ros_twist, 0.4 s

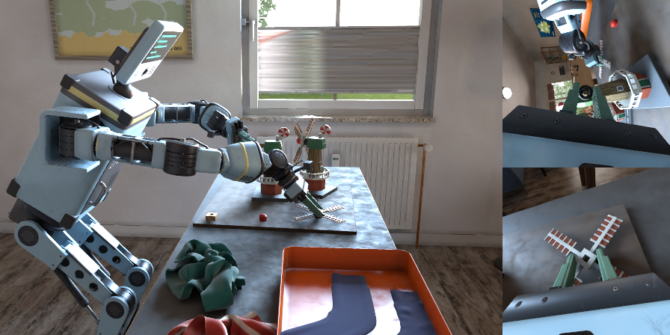R 803 -153 36, 69 -5 -72, -6 -100 1, 38. L 573 60 200, 68 -68 -27, 2 38 -92, 24. Base. Camera 730 -1661 573, -9 96 -26, 100 9 -1

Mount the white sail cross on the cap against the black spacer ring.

right_twist: {linear: {x: 0.000, y: 0.000, z: 0.000}, angular: {x: 0.00, y: 0.00, z: 0.00}}
right_gripper: {position: 0.024}
left_twist: {linear: {x: 0.012, y: 0.001, z: -0.002}, angular: {x: 0.00, y: 0.00, z: 0.00}}
left_gripper: {position: 0.009}
cmd_vel: {linear: {x: 0.000, y: 0.000}, angular: {z: 0.000}}
